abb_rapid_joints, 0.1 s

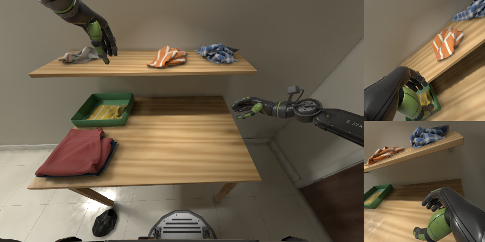R joints 94 76 -104 101 -42 26 -170, 514 -249 240, 1 82 -57, 100 0 1, 52, tips 15 13 125, 21 80 125, 4 80 125, -12 81 122, -28 83 110. L joints 137 47 -107 92 93 -77 44, 531 234 470, 9 0 -100, -100 1 -9, 41, tips 15 -19 124, 21 -75 126, 4 -75 126, -12 -76 122, -28 -78 109. Torso joints 394. Base. Head 0 46. Camera 103 -1 605, 70 0 -72, 0 -100 0
T_ROB_R: MoveAbsJ [93.8,75.7,-104.5,101.0,-41.5,25.9,-169.6], vmax, fine, tool0;
T_ROB_R: g_MoveTo 51.7;
T_ROB_R: Set_thumb [14.9,13.5,124.6];
T_ROB_R: Set_index [21.0,80.0,125.3];
T_ROB_R: Set_middle [3.8,80.3,124.9];
T_ROB_R: Set_ring [-12.3,80.7,121.7];
T_ROB_R: Set_little [-27.8,83.2,109.6];
T_ROB_L: MoveAbsJ [137.1,46.6,-106.6,91.9,93.3,-76.6,44.3], vmax, fine, tool0;
T_ROB_L: g_MoveTo 41.3;
T_ROB_L: Set_thumb [14.8,-18.7,124.4];
T_ROB_L: Set_index [20.6,-75.3,125.7];
T_ROB_L: Set_middle [3.8,-74.8,125.5];
T_ROB_L: Set_ring [-12.4,-76.0,121.8];
T_ROB_L: Set_little [-27.6,-77.8,109.4];
Set_torso [394.5];
Set_base [0.0,0.0,0.0];
Set_head [-0.1,45.8];

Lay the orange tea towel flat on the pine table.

T_ROB_R: MoveAbsJ [94.0,75.8,-104.5,101.1,-41.6,26.0,-169.5], vmax, fine, tool0;
T_ROB_R: g_MoveTo 51.6;
T_ROB_R: Set_thumb [15.0,13.6,124.6];
T_ROB_R: Set_index [20.9,79.8,125.1];
T_ROB_R: Set_ring [-12.3,80.5,121.6];
T_ROB_L: MoveAbsJ [134.0,42.4,-107.0,85.8,92.2,-73.6,42.8], vmax, fine, tool0;
T_ROB_L: g_MoveTo 41.2;
T_ROB_L: Set_thumb [14.9,-18.6,124.4];
T_ROB_L: Set_little [-27.6,-77.9,109.4];
Set_base [0.1,0.1,0.0];
